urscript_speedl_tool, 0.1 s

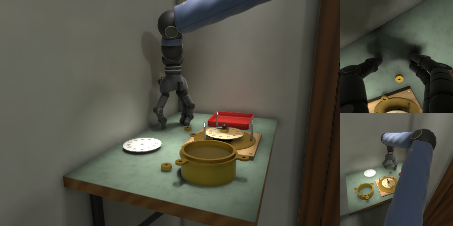R 10 254 916, 0 100 0, 82 0 58, 72, tips 0 -48 176, 15 47 178, -15 47 180. Base. Camera 279, -1 23 97, 100 3 0

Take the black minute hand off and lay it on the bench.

speedl(in_tool([0.000, 0.000, 0.000, 0.00, 0.00, 0.00]), a=5)
rq_move(134)
set_thumb([0.000, 0.000, 0.000])
set_index([0.000, 0.000, 0.000])
set_middle([0.000, 0.000, 0.000])
set_base([0.000, 0.000, 0.00])
